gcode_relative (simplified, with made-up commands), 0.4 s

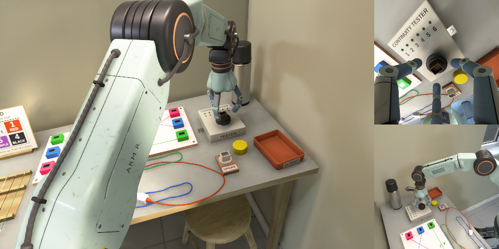R 604 48 93, -1 0 -100, -48 -88 1, 64, tips 0 -40 147, 34 20 146, -35 20 146. Base. Camera -18 -203 554, 67 43 -60, 46 -88 -12

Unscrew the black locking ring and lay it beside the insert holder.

G91 G1 X0.7 Y0.2 Z-26.0 A0.1 B0.0 C-15.4 S63.9
